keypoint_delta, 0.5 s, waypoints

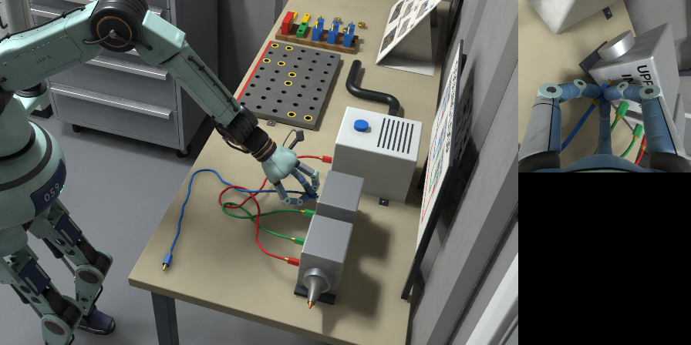R 170 993 970, 73 64 -24, 2 -38 -93, 11, tips 0 -16 132, 7 4 132, -14 8 133. Base. Camera 1053, 3 69 72, 100 -4 0

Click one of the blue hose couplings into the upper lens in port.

R490514503524466485521473506t500502499i498500498m503497497 B500500500
